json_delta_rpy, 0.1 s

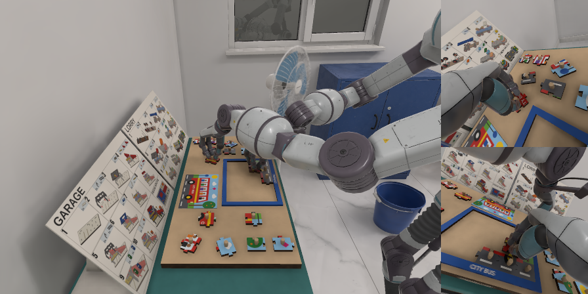R 656 -149 858, 18 16 -97, 98 4 19, 0, tips 22 48 153, 34 64 155, 9 69 154. L 842 -208 857, 3 -2 -100, -86 51 -3, 11, tips 21 -42 153, 33 -73 154, 9 -73 155. Base. Camera 648 749 1451, 14 -86 -50, -99 -15 -3

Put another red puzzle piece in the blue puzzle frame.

{"right": {"position": {"x": -1.1, "y": -1.1, "z": 0.3}}, "left": {"position": {"x": 0.0, "y": -0.1, "z": -1.3}, "grip": 0.03, "thumb": {"thumb_x": 0.0, "thumb_y": -1.7, "thumb_z": 0.0}, "index": {"index_x": -0.2, "index_y": 1.7, "index_z": 0.0}, "middle": {"middle_x": 0.0, "middle_y": 2.0, "middle_z": 0.0}}}
